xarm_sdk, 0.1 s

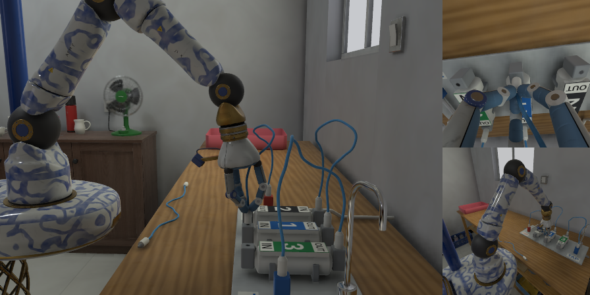R 548 -49 109, 18 -3 -98, 60 80 8, 4, tips 0 -8 145, 9 5 146, -9 5 146. Base. Camera 548 -875 384, -7 98 -17, 100 7 -1
arm.set_servo_cartesian([548.1, -49.0, 109.3, 175.1, 9.1, 142.2])
arm.set_gripper_position(21)
arm.move_thumb(0.0, -8.5, 145.4)
arm.move_index(9.0, 5.2, 145.7)
arm.move_middle(-9.3, 4.8, 145.8)
base.move(0.0, 0.0, 0.0)

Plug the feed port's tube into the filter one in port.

arm.set_servo_cartesian([547.9, -49.0, 95.1, 175.4, 8.8, 142.3])
arm.set_gripper_position(0)
arm.move_thumb(0.0, -6.1, 144.6)
arm.move_index(2.9, 1.9, 142.8)
arm.move_middle(-2.8, 1.8, 143.1)
base.move(0.1, -0.1, 0.0)
